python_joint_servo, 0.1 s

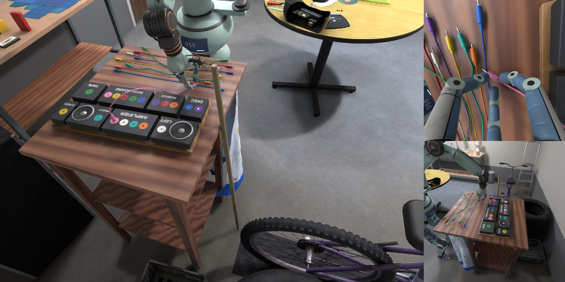R joints -10 36 82 12 63 45, 495 147 902, -21 18 -96, 73 -63 -28, 21, tips 0 -18 147, 16 9 146, -17 9 147. Torso joints 245. Base. Camera 1195 456 1478, -60 -21 -77, -27 96 -5
arm.servo_j([-0.178, 0.631, 1.439, 0.210, 1.102, 0.781])
arm.gripper.move(0.021)
arm.move_thumb(0.000, -0.018, 0.147)
arm.move_index(0.016, 0.009, 0.146)
arm.move_middle(-0.017, 0.009, 0.147)
torso.move(0.245)
base.move(0.000, 0.000, 0.000)

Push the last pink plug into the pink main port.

arm.servo_j([-0.178, 0.645, 1.446, 0.210, 1.082, 0.768])
arm.move_thumb(0.000, -0.019, 0.147)
